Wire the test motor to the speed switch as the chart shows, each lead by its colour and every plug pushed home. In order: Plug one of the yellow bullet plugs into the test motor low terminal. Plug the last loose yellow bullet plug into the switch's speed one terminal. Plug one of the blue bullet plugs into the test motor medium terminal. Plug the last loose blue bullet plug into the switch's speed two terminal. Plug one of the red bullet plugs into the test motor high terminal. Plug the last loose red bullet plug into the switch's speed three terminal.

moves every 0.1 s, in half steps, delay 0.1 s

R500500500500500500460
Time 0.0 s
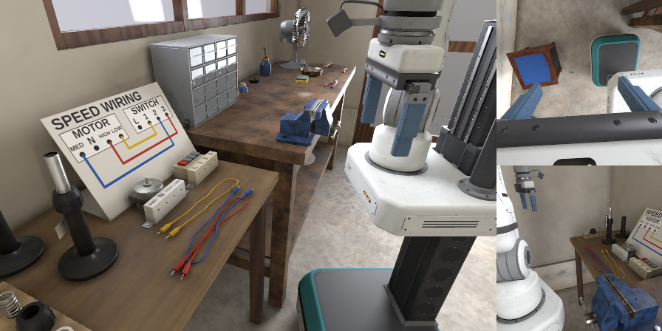C529 R549546351501600501501499600110e599461425

R492504504500498500460
R480510510500494500460
R455522518499490502460
R433536527499484502460
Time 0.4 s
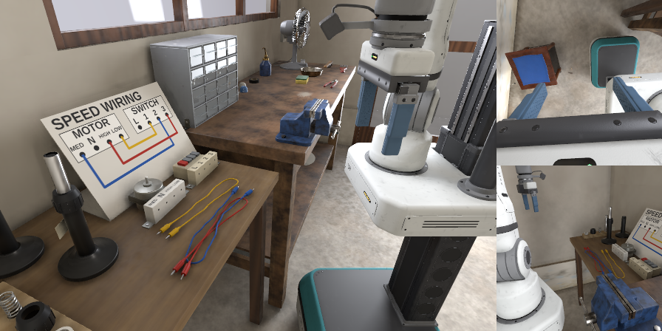C529 R546548353500600501498499600091e598461425

R418544534500480500460
R412546539500478500460
R409546540499478502460
R409546540499478502461
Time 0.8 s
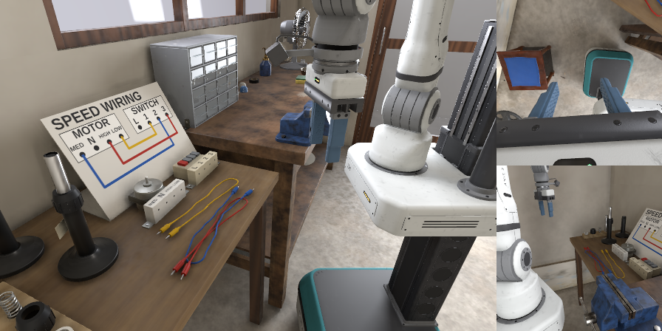C529 R528557360501600500483500598055e591462421

R409546540501476503500
R407546539501476503500
R408546537501478503500
R410548538502478501500
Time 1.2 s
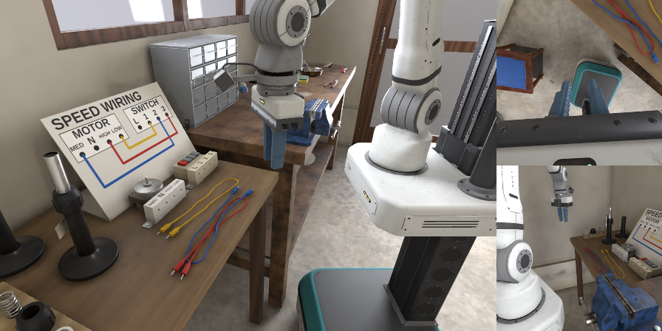C529 R508568369500600500466500594021e578465416

R409548540500478500500
R407546539499478502500
R407546539501478503500
R410546538501476503500
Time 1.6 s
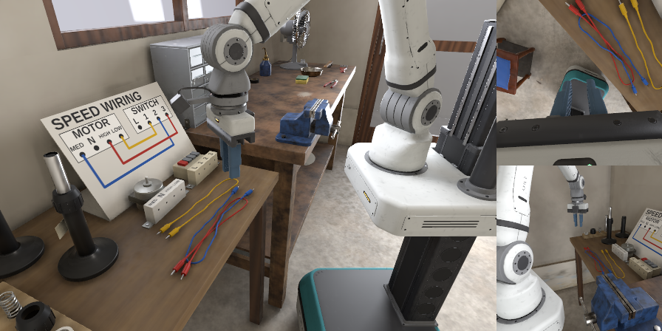C529 R488578377501600500450501587021e563471413

R410546538501476503500
R409546540501478503500
R407546539500478500500
R408548537500478500500
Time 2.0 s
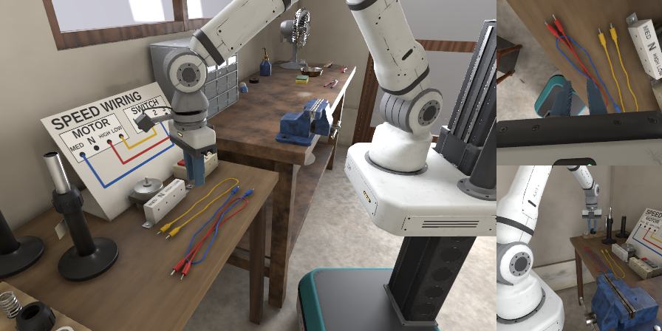C529 R468588386501600500436500577021e546481413

R410548538501478503500
R412546539501478503500
R422550534499478502500
R438558525499478502500
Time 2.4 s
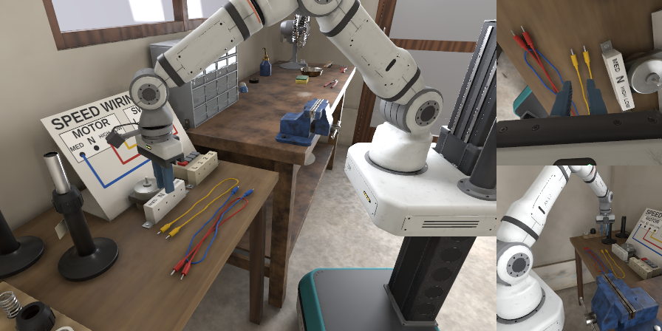C529 R449599394501600500424501565021e530495414

R461552514501482503500
R483538507501488503500
R496522501499494502500
R500510500
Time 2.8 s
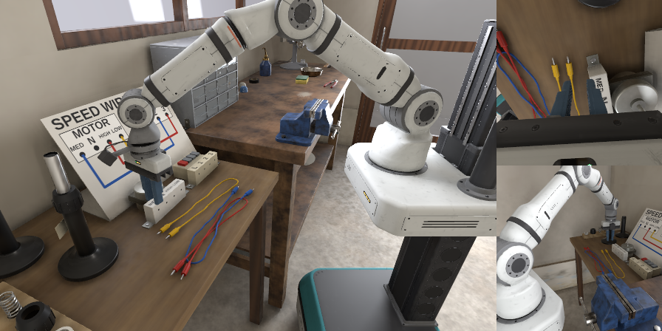C529 R442609397500600500417500555021e522506415

hold
hold
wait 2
R510504495500498500500
R518510492
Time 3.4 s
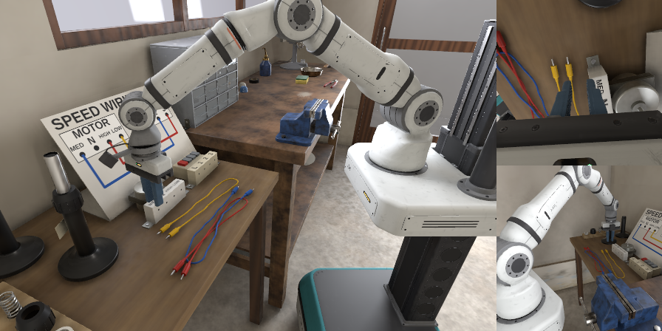C529 R442610397500600500417500555021e522506415

R520522490500498500500
R520538490500496500500
R513552494
R505558498
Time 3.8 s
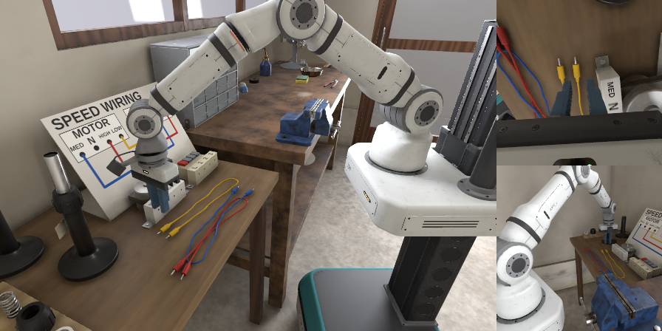C529 R446615395500600500415500553021e522506414

R500556500
R500548500
R500532500
R500518500
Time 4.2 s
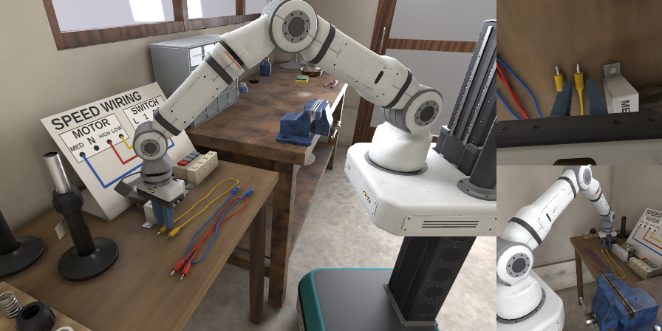C529 R446627395500600500415500553021e519512413

hold
hold
hold
R502502501
R500506500
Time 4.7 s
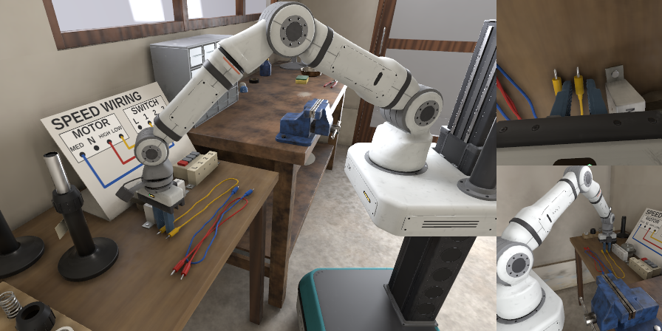C529 R446630395500600500415500553021e518513413

R500504500
hold
hold
R500502500500500500479
R500504500
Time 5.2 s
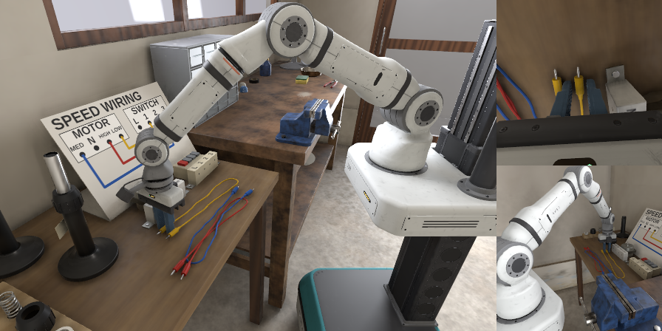C529 R447630395500600500415500553021e518514413

hold
hold
hold
hold
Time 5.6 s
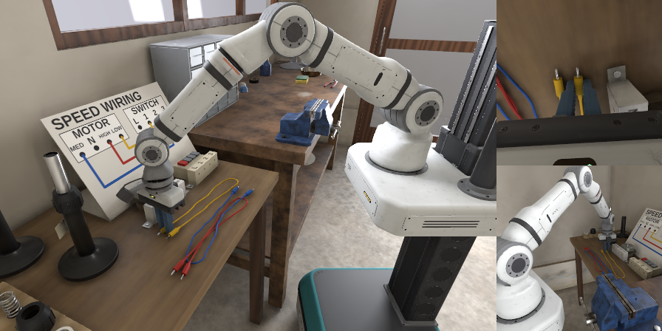C529 R447630395500600500415501553010e518514413

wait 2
R497494501502502501500
R497482501502506501500
R500462500500516500500
R504448501500526500500
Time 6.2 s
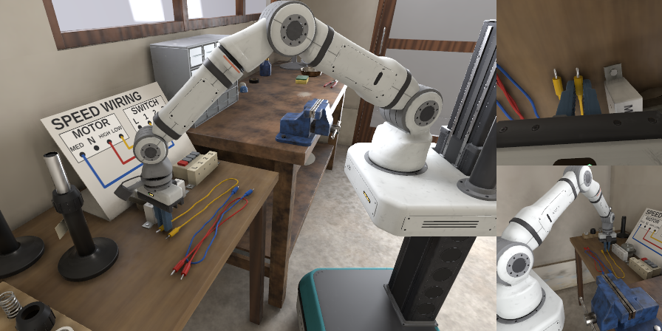C529 R446627395500600500417500556010e518513413

R504434506500540500500
R509428512498554499500
R517430525498560499500
R526442539500564500500
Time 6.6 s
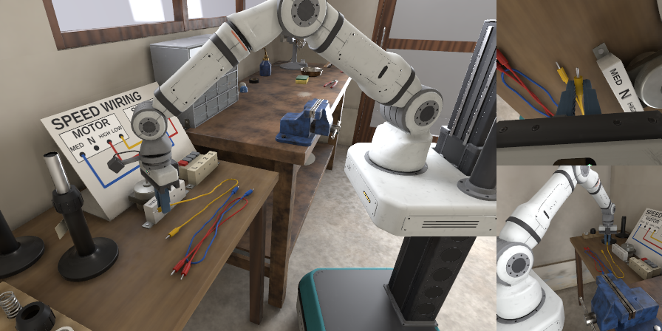C529 R448613397500600500441500581010e523504415

R536462553500566500500
R543482564499564497500
R547504570499564497500
R545522569500564500500
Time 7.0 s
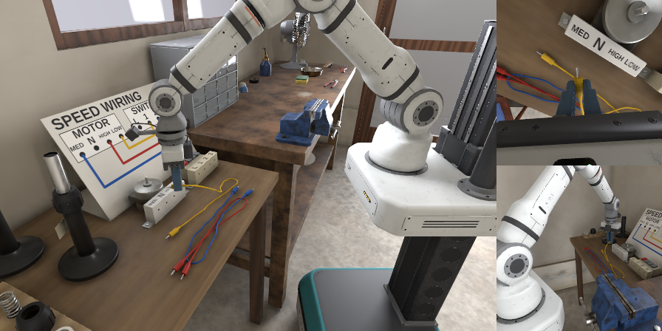C529 R456606409500600500486500599010e530494421

R533536561500560500500
R521544548500554500500
R509546533500544500500
R501540522500530500500
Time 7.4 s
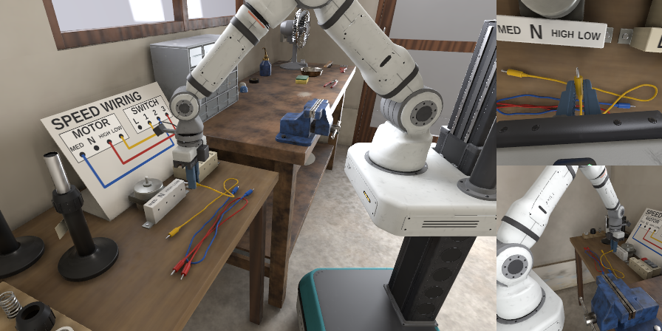C529 R462615421500600500530500596010e531492427

R496530511500516500500
R492518506500506500500
R495508502502502501500
hold
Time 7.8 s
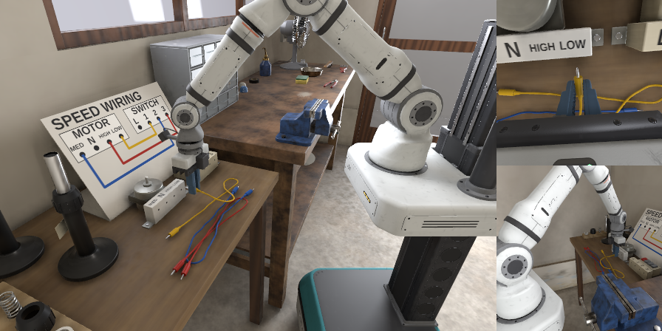C529 R461620424500600500540500592010e528496429

R503500499500500500500
hold
R497500501
R491506501
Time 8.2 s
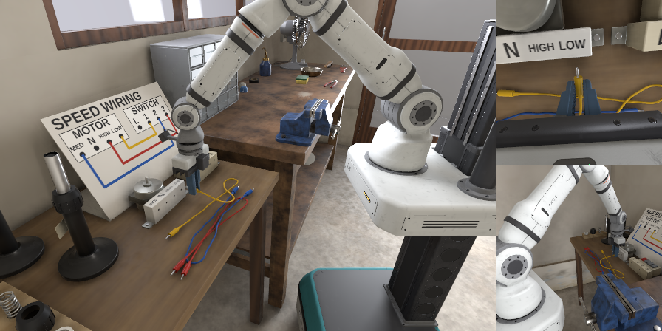C529 R461621424500600500540500592010e527496428

R487514502
R489510502
R492504504
R492500504
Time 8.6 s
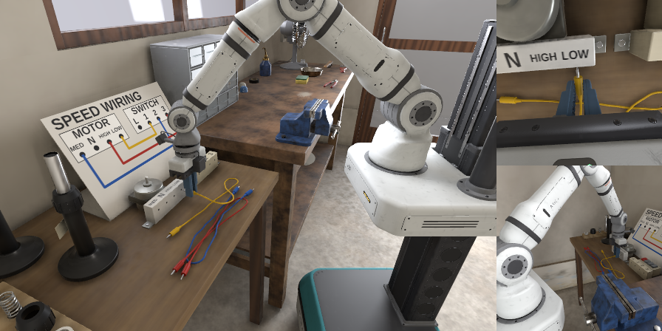C529 R459623424500600500540500592010e526498429

R490498505
R488498504
R490498505
hold
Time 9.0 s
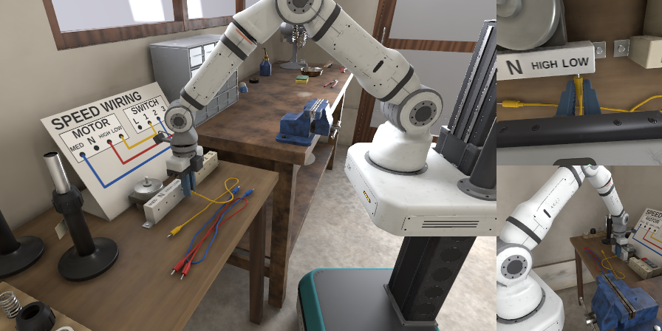C529 R457623425500600500540500592010e525499429

hold
R497498501
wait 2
R492498504
R485498505
R485498507
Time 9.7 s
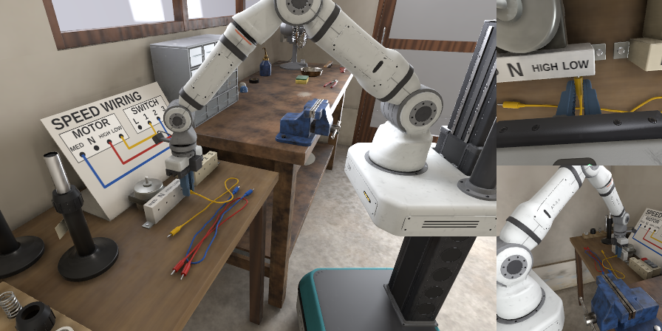C529 R456623425500600500540500592010e524500429

R485498507
R485498507
hold
hold
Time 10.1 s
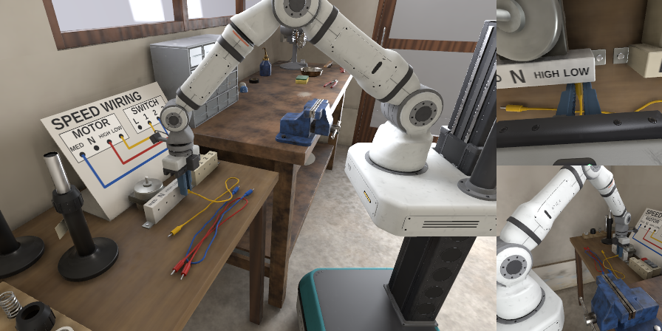C529 R454623426501600500540500592010e523501430

hold
R495498502
R497498501
R500498500
